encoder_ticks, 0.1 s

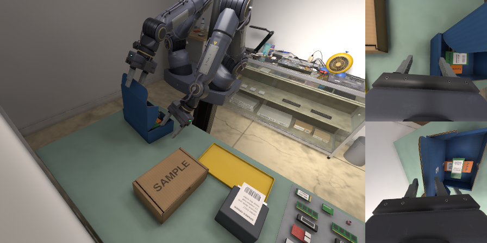R joints -71 62 -69 88 31 43 104, 560 -13 1067, 46 -9 -88, -87 16 -47, 42. L joints -15 44 -24 112 -92 -15 82, 520 149 897, 43 -30 -85, -23 -95 22, 70. Torso joints 567. Base. Camera 958 497 1405, -66 -42 -63, -60 80 10
1245,2749,1268,3046,2398,2543,3237,42,1875,2548,1775,3320,1000,1874,2984,70,567,0,0,2048

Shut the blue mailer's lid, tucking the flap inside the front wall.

1319,2725,1284,2917,2380,2718,3231,66,1873,2556,1774,3318,1001,1884,2980,70,566,0,0,2048
